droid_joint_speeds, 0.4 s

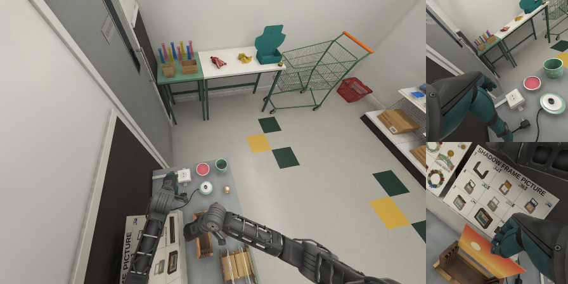R joints 0 18 -56 107 40 -66 -44, 204 78 269, -9 2 -100, -14 99 3, 0, tips 15 39 125, 22 54 126, 4 52 125, -12 49 122. L joints -10 11 -21 113 -9 -66 26, 437 144 302, 0 0 -100, -100 0 0, 96, tips 15 12 123, 21 -106 124, 4 -106 125, -13 -107 122. Torso joints 768. Base. Camera 226 -13 1066, 50 -9 -86, -19 -98 0

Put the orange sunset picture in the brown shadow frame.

[-0.02, -0.01, -0.04, -0.14, -0.04, 0.15, -0.08, 1.00, 0.000, 0.000, 0.000, 0.000, 0.000, 0.000, 0.000, 0.000, 0.000, 0.000, 0.000, 0.000, 0.00, 0.00, 0.00, 0.00, 0.00, 0.00, 0.00, 0.00, 0.000, 0.000, 0.000, 0.000, 0.000, 0.000, 0.000, 0.000, 0.000, 0.000, 0.000, 0.000, 0.000, 0.000, 0.000, 0.000]
